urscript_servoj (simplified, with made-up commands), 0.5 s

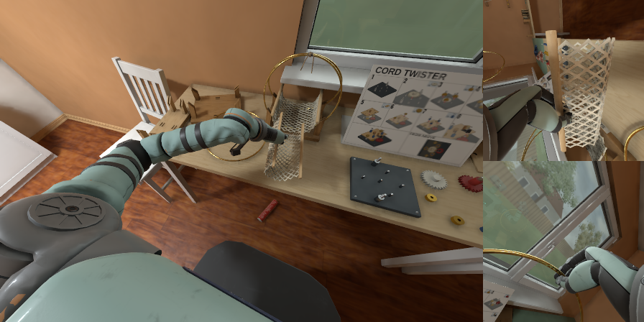R joints 83 52 0 97 62 -131 72, 569 -379 1367, 57 -26 -78, 71 -34 62, 0, tips 11 38 103, 18 42 104, 3 40 104. L joints 44 47 -41 117 54 -63 -18, 531 105 919, 73 11 -67, -9 99 7, 0, tips 12 -38 102, 18 -46 105, 5 -49 105. Torso joints 239. Base. Head 24 49. Camera 131 31 1353, 50 27 -83, 40 -91 -5
right: servoj([1.4402, 0.9053, 0.0004, 1.6935, 1.0879, -2.2923, 1.2608])
right: rq_move(255)
right: set_thumb([0.011, 0.038, 0.103])
right: set_index([0.018, 0.042, 0.104])
right: set_middle([0.003, 0.040, 0.104])
left: servoj([0.7663, 0.8264, -0.7211, 2.0471, 0.9463, -1.1028, -0.3211])
left: rq_move(255)
left: set_thumb([0.012, -0.038, 0.102])
left: set_index([0.018, -0.046, 0.105])
left: set_middle([0.005, -0.049, 0.105])
set_torso([0.239])
set_base([0.000, 0.000, 0.0000])
set_head([0.4164, 0.8509])

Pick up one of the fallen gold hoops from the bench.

right: servoj([1.4414, 0.9050, 0.0001, 1.6932, 1.0883, -2.2941, 1.2613])
right: set_thumb([0.015, 0.050, 0.098])
right: set_index([0.017, 0.034, 0.101])
right: set_middle([0.004, 0.036, 0.102])
left: servoj([0.6397, 0.8082, -0.6749, 1.9491, 0.8888, -0.7336, -0.4726])
left: set_thumb([0.018, -0.063, 0.088])
left: set_index([0.016, -0.024, 0.092])
left: set_middle([0.004, -0.036, 0.098])
